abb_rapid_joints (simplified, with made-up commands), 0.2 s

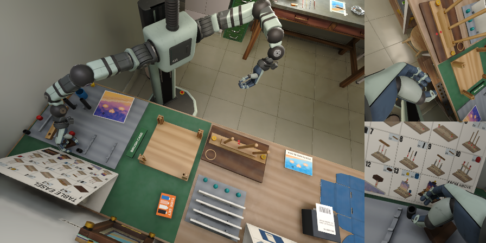R joints 152 65 -95 73 -66 9 23, 209 -739 56, 54 19 -82, 33 -94 0, 34, tips 13 16 104, 20 63 105, 5 63 105, -9 34 55. L joints 129 49 64 94 55 -52 32, 474 139 244, -32 -91 -28, -39 -14 91, 20, tips 12 -23 105, 18 -55 105, 3 -55 105, -10 -56 102. Torso joints 649. Base. Camera 734 -443 962, -32 26 -91, 57 82 3
T_ROB_R: MoveAbsJ [151.8,65.1,-95.4,73.5,-65.8,8.7,22.9], v10, fine, tool0;
T_ROB_R: g_MoveTo 34.0;
T_ROB_R: Set_thumb [12.7,16.0,104.4];
T_ROB_R: Set_index [19.8,62.5,105.3];
T_ROB_R: Set_middle [5.0,62.8,105.0];
T_ROB_R: Set_ring [-8.9,33.8,55.2];
T_ROB_L: MoveAbsJ [129.2,49.5,63.7,94.1,55.3,-51.9,32.5], v10, fine, tool0;
T_ROB_L: g_MoveTo 19.6;
T_ROB_L: Set_thumb [12.4,-23.2,104.5];
T_ROB_L: Set_index [17.6,-55.4,105.1];
T_ROB_L: Set_middle [3.5,-55.4,104.8];
T_ROB_L: Set_ring [-10.4,-55.9,102.2];
Set_torso [649.1];
Set_base [0.0,0.0,0.0];

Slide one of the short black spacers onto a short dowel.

T_ROB_R: MoveAbsJ [150.2,65.2,-90.5,75.3,-62.5,9.3,21.0], v150, fine, tool0;
T_ROB_R: g_MoveTo 33.7;
T_ROB_R: Set_thumb [12.6,16.5,104.6];
T_ROB_R: Set_index [19.8,62.8,105.4];
T_ROB_R: Set_middle [5.0,63.0,105.1];
T_ROB_R: Set_ring [-8.9,33.8,55.3];
T_ROB_L: MoveAbsJ [129.2,49.5,63.7,94.2,55.3,-51.9,32.5], v10, fine, tool0;
T_ROB_L: g_MoveTo 19.1;
T_ROB_L: Set_thumb [12.3,-23.2,104.5];
T_ROB_L: Set_index [17.6,-55.6,105.1];
T_ROB_L: Set_middle [3.5,-54.7,104.9];
T_ROB_L: Set_ring [-10.5,-55.7,102.2];
Set_base [0.1,0.1,0.0];
